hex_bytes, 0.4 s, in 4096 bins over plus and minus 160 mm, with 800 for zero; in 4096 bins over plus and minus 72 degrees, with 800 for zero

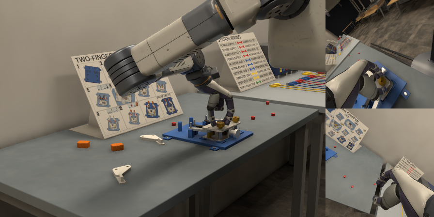R 513 103 1616, -1 100 0, -72 0 69, 33, tips 15 23 124, 24 71 125, 7 70 125, -10 40 66, -21 39 60. L 172 359 1286, -1 100 -1, -87 -1 -49, 30, tips 15 -25 124, 24 -69 126, 7 -69 125, -10 -41 66, -22 -39 59. Base. Camera 1233, 0 24 97, 100 2 0

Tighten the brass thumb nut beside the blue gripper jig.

800800800800800800A8C8008008008008008008008008008008008008008008007FC7FD80E8098072E8B19800800800800800800800800800800800800800800800800800800
